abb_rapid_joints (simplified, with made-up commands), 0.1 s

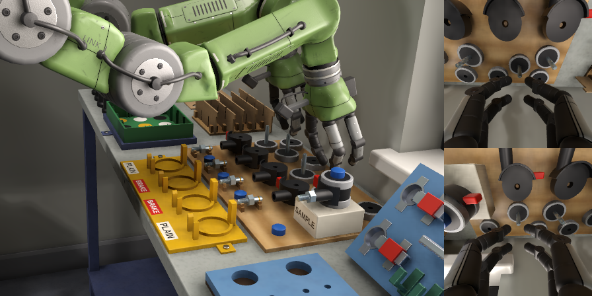R joints -14 0 48 59 140 110 68, 599 -90 76, 31 0 -95, 1 100 0, 20, tips 18 -19 147, 18 18 146, -18 18 146, -18 -19 146. L joints -13 5 47 55 142 108 67, 619 95 76, 31 0 -95, 1 100 0, 20, tips 18 18 147, 18 -18 147, -18 -18 147, -18 18 147. Torso joints 713. Base. Camera 60 -878 442, 35 86 -36, 93 -36 5
T_ROB_R: MoveAbsJ [-13.8,0.2,48.3,59.0,140.3,109.6,68.3], v10, fine, tool0;
T_ROB_R: g_MoveTo 20.4;
T_ROB_R: Set_thumb [18.4,-18.6,146.7];
T_ROB_R: Set_index [18.4,17.8,146.5];
T_ROB_R: Set_middle [-18.4,18.3,146.3];
T_ROB_R: Set_ring [-18.4,-18.5,146.3];
T_ROB_L: MoveAbsJ [-12.5,4.7,46.6,54.9,141.9,107.6,67.3], v10, fine, tool0;
T_ROB_L: g_MoveTo 20.3;
T_ROB_L: Set_thumb [18.4,18.3,146.8];
T_ROB_L: Set_index [18.4,-18.0,146.6];
T_ROB_L: Set_middle [-18.4,-18.4,146.5];
T_ROB_L: Set_ring [-18.4,18.4,146.5];
Set_torso [713.2];
Set_base [0.0,0.0,0.0];

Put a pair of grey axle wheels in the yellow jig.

T_ROB_R: g_MoveTo 20.9;
T_ROB_R: Set_thumb [18.4,-18.8,146.7];
T_ROB_R: Set_index [18.4,18.6,146.3];
T_ROB_R: Set_middle [-18.4,18.7,146.4];
T_ROB_R: Set_ring [-18.4,-18.9,146.4];
T_ROB_L: MoveAbsJ [-12.2,5.0,46.4,54.7,142.0,107.4,67.0], v40, fine, tool0;
T_ROB_L: g_MoveTo 20.6;
T_ROB_L: Set_thumb [18.4,18.4,146.7];
T_ROB_L: Set_index [18.4,-18.4,146.9];
T_ROB_L: Set_middle [-18.4,-18.4,147.2];
T_ROB_L: Set_ring [-18.4,18.4,147.2];
Set_base [0.1,0.1,0.0];
